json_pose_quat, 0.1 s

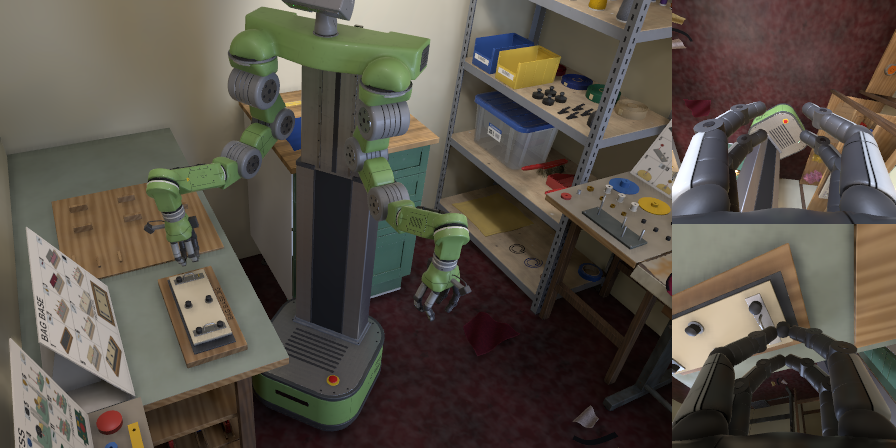R 428 -218 923, -9 14 -99, -85 -53 0, 11, tips 19 -14 146, 18 13 146, -18 8 144, -18 -5 144. L 326 472 945, 0 0 -100, 85 -52 0, 40, tips 18 28 147, 18 -28 146, -18 -28 146, -18 28 146. Base. Camera 1453 651 2031, -74 -31 -60, -41 91 4
{"right": {"position": [0.428, -0.218, 0.923], "rotation": [0.041, -0.871, 0.485, 0.072], "gripper": 0.011, "thumb": [0.019, -0.014, 0.146], "index": [0.018, 0.013, 0.146], "middle": [-0.018, 0.008, 0.144], "ring": [-0.018, -0.005, 0.144]}, "left": {"position": [0.326, 0.472, 0.945], "rotation": [0.001, 0.873, 0.488, 0.001], "gripper": 0.040, "thumb": [0.018, 0.028, 0.147], "index": [0.018, -0.028, 0.146], "middle": [-0.018, -0.028, 0.146], "ring": [-0.018, 0.028, 0.146]}, "base": [0.000, 0.000, 0.000]}

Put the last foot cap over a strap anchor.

{"right": {"position": [0.424, -0.198, 0.922], "rotation": [0.035, -0.905, 0.417, 0.075], "gripper": 0.000, "thumb": [0.019, -0.006, 0.143], "index": [0.018, 0.003, 0.142], "middle": [-0.018, 0.004, 0.143], "ring": [-0.018, -0.002, 0.143]}}
